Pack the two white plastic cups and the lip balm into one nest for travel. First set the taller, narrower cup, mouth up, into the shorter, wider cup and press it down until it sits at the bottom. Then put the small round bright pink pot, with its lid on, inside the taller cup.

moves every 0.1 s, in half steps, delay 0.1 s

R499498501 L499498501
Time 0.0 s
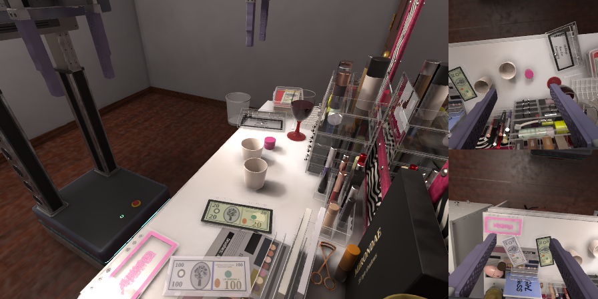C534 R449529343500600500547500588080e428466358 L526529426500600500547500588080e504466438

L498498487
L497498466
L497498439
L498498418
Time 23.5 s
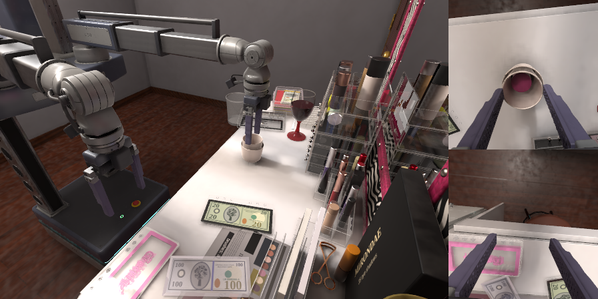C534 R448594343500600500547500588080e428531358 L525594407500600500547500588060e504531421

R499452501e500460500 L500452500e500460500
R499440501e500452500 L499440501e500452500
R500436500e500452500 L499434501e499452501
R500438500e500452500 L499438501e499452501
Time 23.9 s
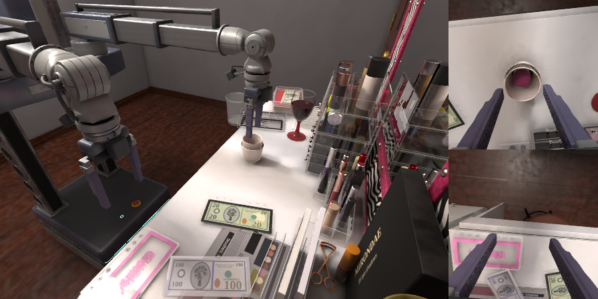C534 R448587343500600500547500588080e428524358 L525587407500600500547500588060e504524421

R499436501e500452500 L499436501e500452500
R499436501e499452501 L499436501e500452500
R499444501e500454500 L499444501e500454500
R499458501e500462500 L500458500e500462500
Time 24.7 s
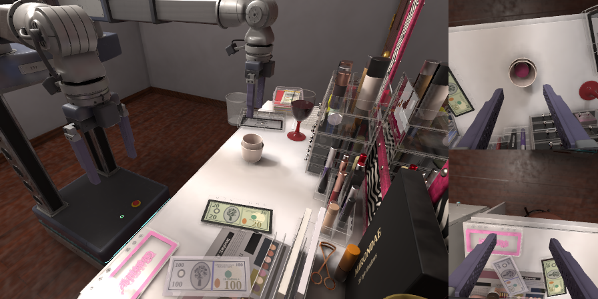C534 R448572343500600500547500588080e428509358 L526572407500600500547500588060e504509421

hold
hold
hold
hold
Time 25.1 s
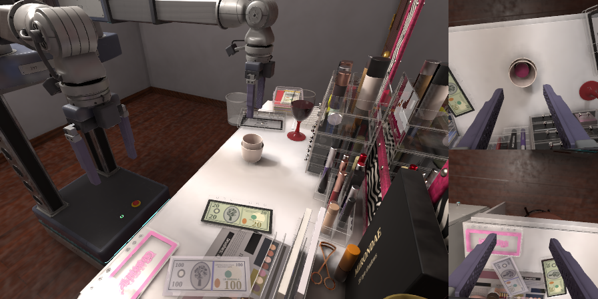C534 R448572343500600500547500588080e428509358 L526572407500600500547500588060e504509421

hold
hold
hold
hold
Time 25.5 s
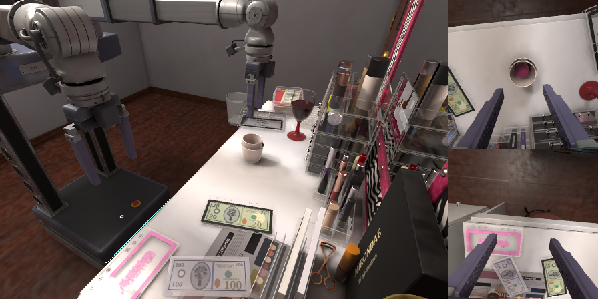C534 R448572343500600500547500588080e428509358 L526572407500600500547500588060e504509421

done
